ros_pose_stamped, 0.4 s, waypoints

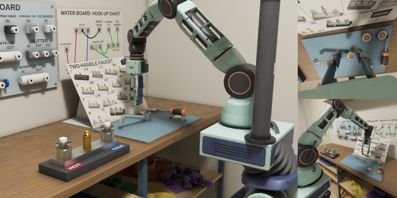R 571 -148 102, -1 0 -100, 12 -99 -1, 49. Base. Camera -403 1182 467, 55 -81 -21, -82 -57 1
pose: {position: {x: 0.5708, y: -0.1480, z: 0.1015}, orientation: {x: -0.998, y: -0.059, z: 0.004, w: 0.002}}
gripper: {position: 0.0489}
base: {forward: 0.0000, left: 0.0000, turn_left: 0.000}

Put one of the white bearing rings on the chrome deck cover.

pose: {position: {x: 0.5933, y: -0.2330, z: 0.0818}, orientation: {x: -1.000, y: -0.006, z: 0.002, w: -0.002}}
base: {forward: -0.0002, left: -0.0001, turn_left: 0.000}
